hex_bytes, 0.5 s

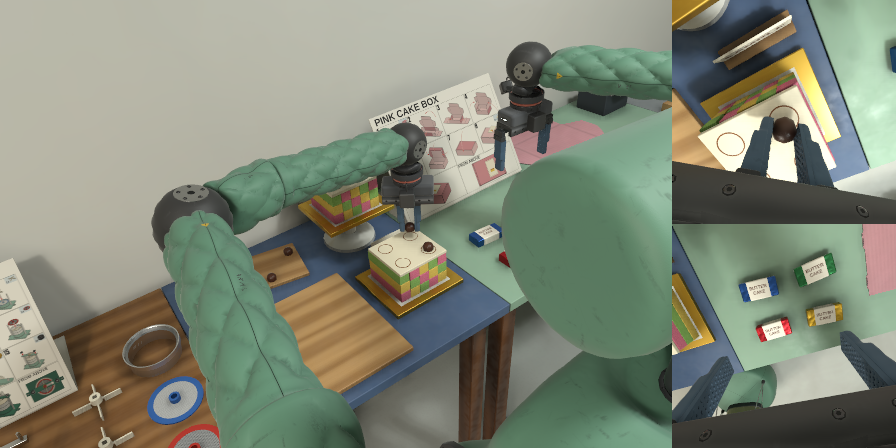R 338 619 1064, 0 100 0, 89 0 46, 110. L 78 732 1001, 0 100 0, 99 0 -15, 23. Camera 1642, -7 58 81, 99 12 0

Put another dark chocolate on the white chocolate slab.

8097F78038008007FE00B7F77F48DB8008007FEA83
